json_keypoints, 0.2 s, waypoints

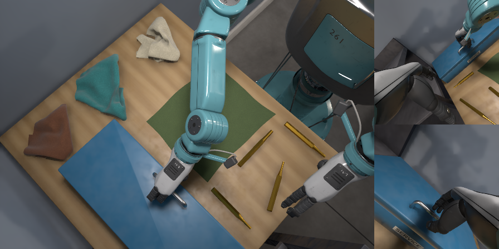R 738 -88 981, 18 0 -98, 98 0 18, 33, tips 15 23 124, 21 70 126, 4 72 125. L 537 128 1103, 0 0 -100, -100 0 0, 96, tips 15 12 123, 21 -106 124, 4 -106 125. Base. Camera 764 -6 1773, -21 -20 -96, -70 72 1
{"right": {"points": [716.6, -87.7, 1098.6, 711.9, -88.1, 975.9, 763.6, -88.3, 985.2], "thumb": [15.2, 23.4, 124.5], "index": [20.9, 70.1, 125.6], "middle": [4.4, 71.9, 125.4]}, "left": {"points": [537.2, 127.7, 1223.2, 479.1, 127.6, 1103.2, 595.1, 127.7, 1103.1], "thumb": [15.2, 12.0, 123.1], "index": [21.2, -105.7, 124.2], "middle": [4.1, -106.2, 125.3]}, "base": [0.0, 0.0, 0.000]}

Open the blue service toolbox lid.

{"right": {"points": [716.4, -87.7, 1095.6, 717.0, -88.1, 973.8, 758.6, -88.3, 981.3], "thumb": [15.2, 25.5, 124.5], "index": [20.9, 68.1, 125.7], "middle": [4.4, 70.9, 125.4]}, "left": {"points": [537.3, 127.8, 1223.6, 479.2, 127.7, 1103.6, 595.2, 127.8, 1103.6]}}
